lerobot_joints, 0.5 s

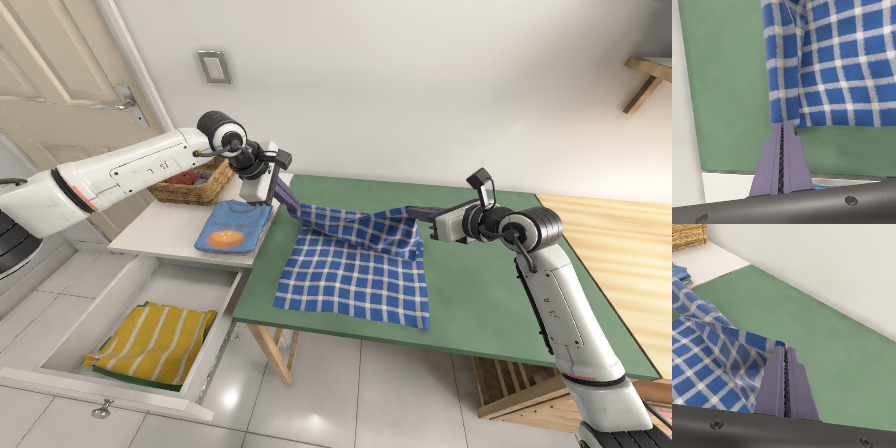R joints 18 24 -8 111 -143 66 -7, 600 -193 933, 75 37 -55, 44 -90 0, 2. L joints 80 32 -80 78 -102 65 -55, 635 111 929, 35 -30 -88, -91 12 -40, 2. Torso joints 370. Base. Head 0 45. Camera 151 0 1341, 71 0 -71, 0 -100 0
{"right_j1.pos": 17.5, "right_j2.pos": 23.7, "right_j3.pos": -8.4, "right_j4.pos": 111.0, "right_j5.pos": -142.8, "right_j6.pos": 66.2, "right_j7.pos": -6.9, "right_grip.pos": 2, "left_j1.pos": 79.6, "left_j2.pos": 32.0, "left_j3.pos": -80.0, "left_j4.pos": 78.4, "left_j5.pos": -102.0, "left_j6.pos": 64.8, "left_j7.pos": -54.8, "left_grip.pos": 1, "t1.pos": 369.6, "forward.pos": 0.0, "left.pos": 0.0, "turn_left.pos": 0.0, "pan.pos": 0.1, "tilt.pos": 45.1}

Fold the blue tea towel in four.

{"right_j1.pos": 3.9, "right_j2.pos": 23.5, "right_j3.pos": -6.8, "right_j4.pos": 119.5, "right_j5.pos": -145.9, "right_j6.pos": 61.6, "right_j7.pos": -7.0, "right_grip.pos": 0, "left_j1.pos": 76.8, "left_j2.pos": 35.9, "left_j3.pos": -81.9, "left_j4.pos": 86.5, "left_j5.pos": -101.8, "left_j6.pos": 67.4, "left_j7.pos": -49.8, "left_grip.pos": 0, "t1.pos": 369.3, "forward.pos": -0.3, "left.pos": 0.0, "turn_left.pos": 0.0, "pan.pos": 0.1, "tilt.pos": 45.0}
